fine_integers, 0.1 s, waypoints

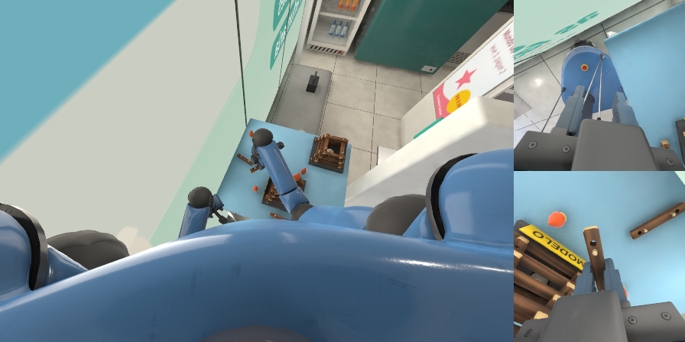R 460 -66 110, 0 1 -100, 91 42 1, 17. L 265 162 84, 0 0 -100, 50 -86 0, 42. Base. Camera 90 -6 860, 41 -5 -91, -11 -99 0
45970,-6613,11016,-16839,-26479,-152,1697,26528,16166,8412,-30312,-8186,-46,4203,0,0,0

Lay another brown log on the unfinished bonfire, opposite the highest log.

48171,-22709,13946,-21563,-22891,-9,0,26538,16104,8367,-30304,-8184,-51,4203,-8,6,7
